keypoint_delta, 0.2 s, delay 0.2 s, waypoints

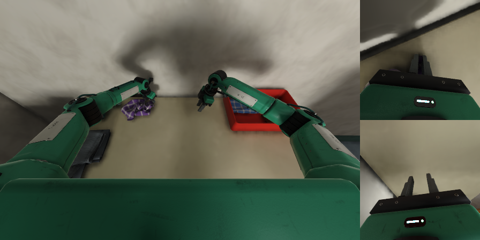R 119 566 497, -30 96 -2, 6 0 -100, 35. L -212 691 670, 14 96 22, 84 0 -54, 10. Base. Head 0 54. Camera 705, 0 82 58, 100 0 0

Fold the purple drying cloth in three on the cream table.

R499499499501501501501501501 L495465486496500500504500496 B500501500 E499500
